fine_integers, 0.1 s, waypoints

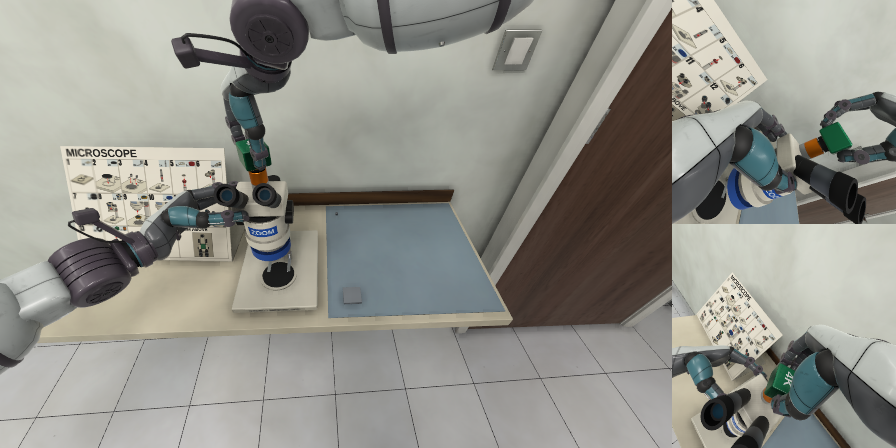R 712 121 1100, 0 4 -100, 90 44 2, 43, tips 21 25 153, 34 88 155, 9 89 154. L 683 166 998, 16 -99 0, -98 -16 13, 74, tips 18 -20 156, 33 -111 157, 9 -118 154. Base. Head -3 43. Camera 230 -5 1355, 73 -4 -68, -5 -100 0
71179,12073,109989,-16522,-26504,-515,4308,2104,2490,15338,3404,8795,15489,868,8880,15442,68328,16550,99761,13803,-10237,12279,7401,1808,-2046,15609,3268,-11140,15698,880,-11834,15426,0,0,0,-534,7456

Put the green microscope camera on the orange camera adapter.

71323,12087,109779,-25167,-18700,-622,2905,2211,3909,15098,3252,8108,15336,901,8334,15232,68606,16582,99707,13906,-10195,12352,5955,1957,-3566,15469,3193,-10137,15710,886,-11831,15428,-3,1,-1,-505,7470
